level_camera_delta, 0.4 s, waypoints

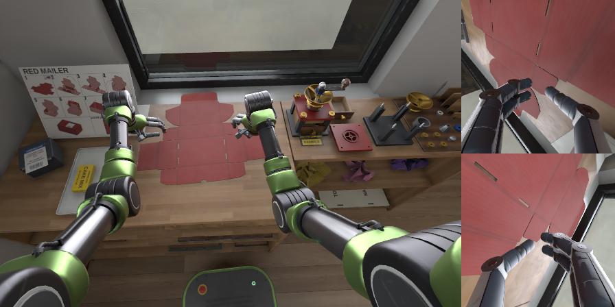R 36 737 600, -42 75 51, -58 -65 49, 10, tips 0 -14 145, 12 13 146, -12 13 146. L -300 749 589, 54 78 31, -75 61 -24, 20, tips 0 20 146, 12 -18 147, -12 -18 147. Base. Camera 819, 0 84 54, 100 0 0

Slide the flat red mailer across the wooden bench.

R534515529502439489500t500500500i500501500m500501500 L494518508505528512499t500500500i500500500m500500500 B500500500
